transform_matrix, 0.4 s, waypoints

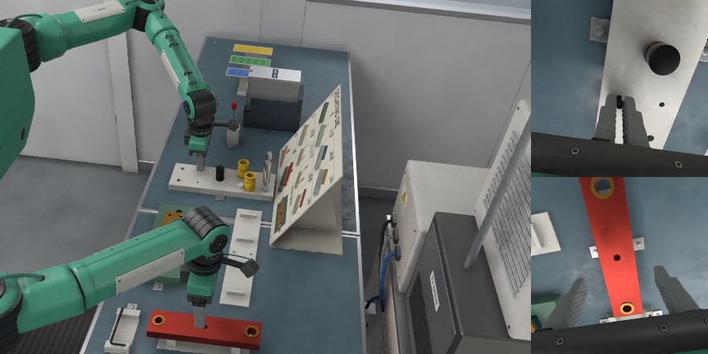R 643 -268 135, 0 -1 -100, 0 -100 1, 78. L 534 295 43, 0 1 -100, 0 -100 -1, 8. Base. Camera 766 -979 1070, -2 77 -63, 99 9 7
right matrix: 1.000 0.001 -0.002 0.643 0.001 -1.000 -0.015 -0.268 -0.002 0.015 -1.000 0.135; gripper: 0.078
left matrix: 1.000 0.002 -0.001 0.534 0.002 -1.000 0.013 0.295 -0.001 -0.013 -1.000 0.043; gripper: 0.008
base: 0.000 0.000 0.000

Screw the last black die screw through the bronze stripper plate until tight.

left matrix: 1.000 0.002 -0.004 0.532 0.002 -1.000 0.003 0.286 -0.004 -0.003 -1.000 0.079; gripper: 0.000
